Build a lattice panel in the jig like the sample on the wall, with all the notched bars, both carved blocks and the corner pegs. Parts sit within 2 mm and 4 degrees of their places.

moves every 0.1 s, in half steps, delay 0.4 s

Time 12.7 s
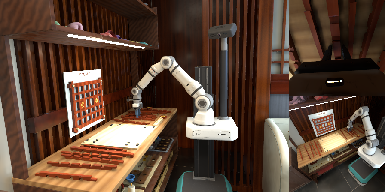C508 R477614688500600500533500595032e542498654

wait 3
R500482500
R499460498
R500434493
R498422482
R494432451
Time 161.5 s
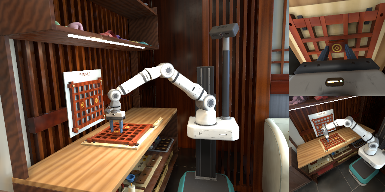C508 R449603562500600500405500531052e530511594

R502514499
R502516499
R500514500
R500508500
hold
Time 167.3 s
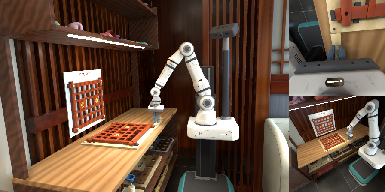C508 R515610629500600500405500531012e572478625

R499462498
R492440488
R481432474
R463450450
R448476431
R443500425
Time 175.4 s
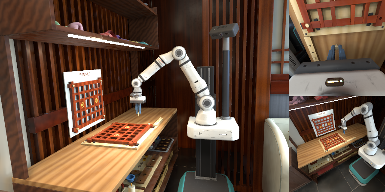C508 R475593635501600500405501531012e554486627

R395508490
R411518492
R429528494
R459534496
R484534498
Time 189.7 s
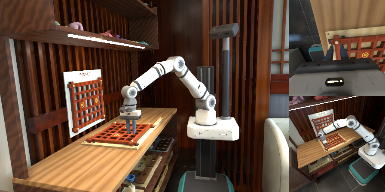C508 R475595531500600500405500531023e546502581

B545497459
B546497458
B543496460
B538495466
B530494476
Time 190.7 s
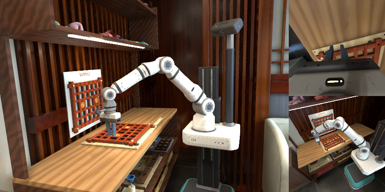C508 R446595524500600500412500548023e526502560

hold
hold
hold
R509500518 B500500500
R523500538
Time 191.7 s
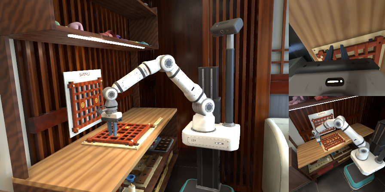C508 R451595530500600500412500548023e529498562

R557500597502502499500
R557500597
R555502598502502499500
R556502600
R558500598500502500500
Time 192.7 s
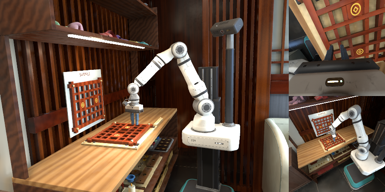C508 R480596581499600499414500550023e553479586

R557500597
R555500598502502499500
R556502600
R556502600
R556502600502502499500
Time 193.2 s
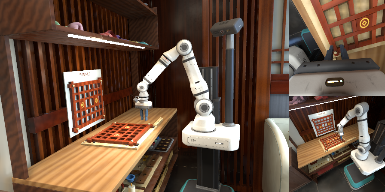C508 R495596607500600499414500552023e564476593

R555500598
R555500598502502499500
R555502598
R553506595502502499500
R547516586
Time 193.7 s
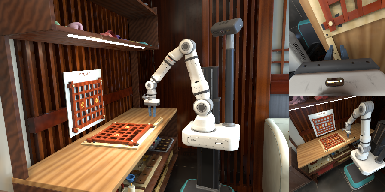C508 R510597633500600499415500553023e570475600

R538526573
R524536547
R509538521
R502524503
R500508500
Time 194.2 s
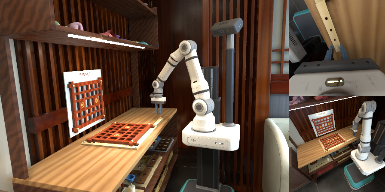C508 R523600655500600499416500554023e570477609

hold
hold
hold
R498510501
R498518501
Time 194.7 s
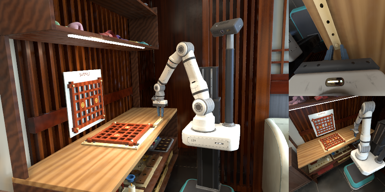C508 R524605658500600500416500554023e568478612

R500522500
R502520499
hold
hold
R499500498
R499500498500502500478
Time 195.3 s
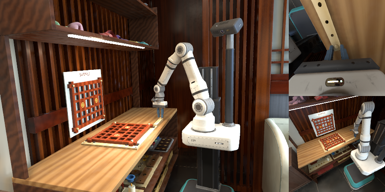C508 R524609658500600500416500554023e565479615

hold
R500500500
hold
hold
hold
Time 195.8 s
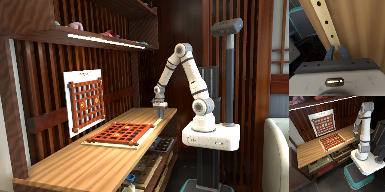C508 R524610658500600500416500555017e565480615

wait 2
R500480500
R499456498
R489430491
R476422478
R451438455
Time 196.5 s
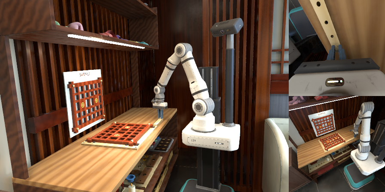C508 R524609658500600500416500555012e566479614

R429464436
R416486424
R415498422
R415502422
R413502423
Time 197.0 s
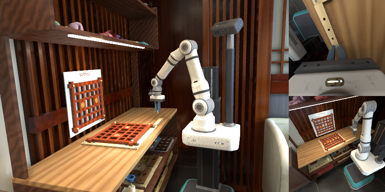C508 R515593649500600501416500555012e571476604

R415502422
R415502422
R413500423
R412500421
R415502422
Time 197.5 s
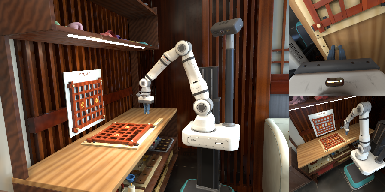C508 R493592629501600501416500555012e561478600

R415502422
R415502422
R413500423
R416500424
R416500424
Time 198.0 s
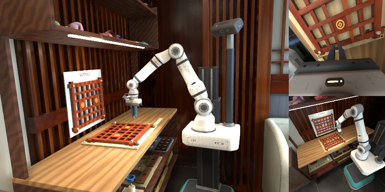C508 R470593608501600501416500555012e547483595

R416502424
R415502422
R415500422
R416500424
R416500424
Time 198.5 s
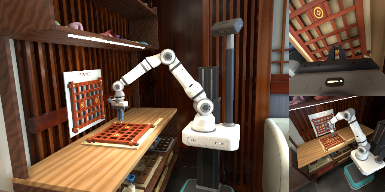C508 R448593588501600500416500555012e531492588

R416500424
R417502425
R422508429
R432518440
R446528451
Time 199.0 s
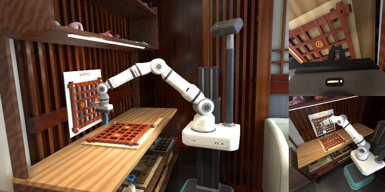C508 R426593567501600500416500555012e514508578

R468534473
R489532491
R498520501
R500510500
hold
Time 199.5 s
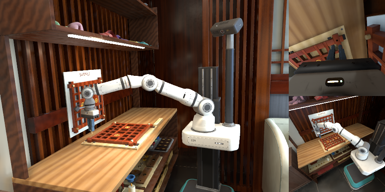C508 R411598553501600500416500555012e501531571

R500502500
hold
hold
hold
R501500502
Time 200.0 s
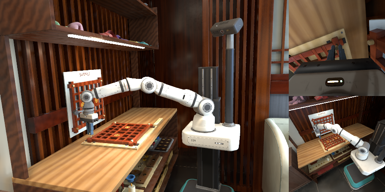C508 R410601553500600500416500555012e501532570

R501502502
R500506500
R500510500
R502514499
R500516500
R500518500
R500518500
R500514500
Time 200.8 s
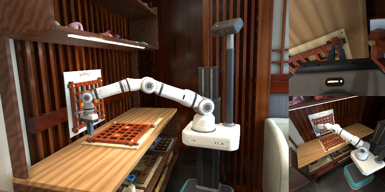C508 R411603553500600500416500555012e501532571

R500508500
R500504500
hold
hold
R500502500500500500511
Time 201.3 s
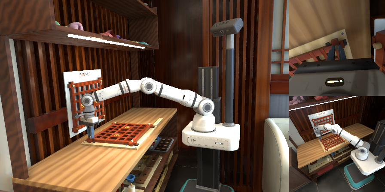C508 R411607553500600500416500555012e500533570

hold
hold
R500498500
hold
hold
hold
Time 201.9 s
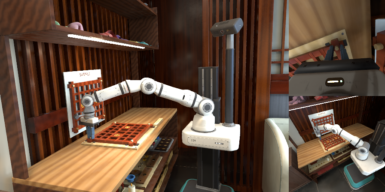C508 R411608553500600500416500555023e500533570

hold
R500478500500500500540
R506456501500500500540
R528434506500500500540
R553426511500500500540
R579428515500500500540
R596442518500500500540
R601456519500500500540
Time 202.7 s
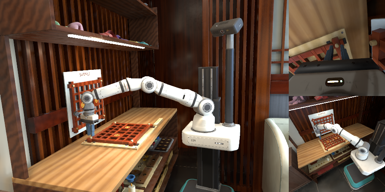C508 R413600553500600500416500555033e503527571

R594462519500500500540
R574472514499500498540
R549480509501500497533
R525492505
hold
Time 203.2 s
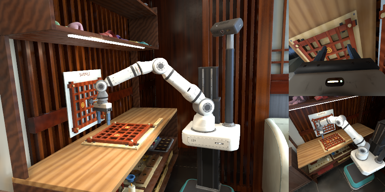C508 R436585558499600500416499555078e524499575

R500500500
hold
hold
hold
hold
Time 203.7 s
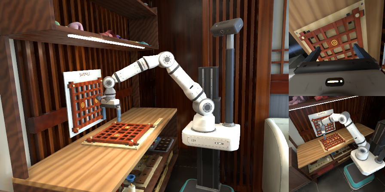C508 R443583559500600500416500555111e529494576

hold
hold
hold
hold
hold
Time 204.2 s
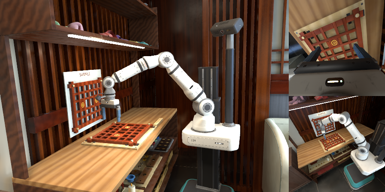C508 R442583559500600500416500555111e529495576

hold
hold
hold
hold
hold
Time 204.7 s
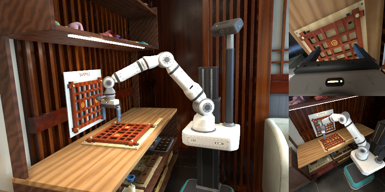C508 R442583559500600500416500555111e529495576

done
